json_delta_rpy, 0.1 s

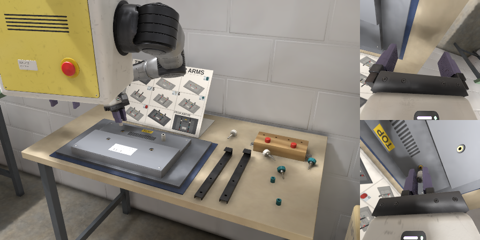R 431 67 896, -15 -25 -96, -87 50 0, 15. L 400 300 959, 0 0 -100, 0 100 0, 94. Base. Camera -749 -486 1531, 87 22 -45, 24 -97 -1

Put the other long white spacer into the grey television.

{"right": {"position": {"x": 0.6, "y": 0.3, "z": -0.7}, "grip": 0.00}}
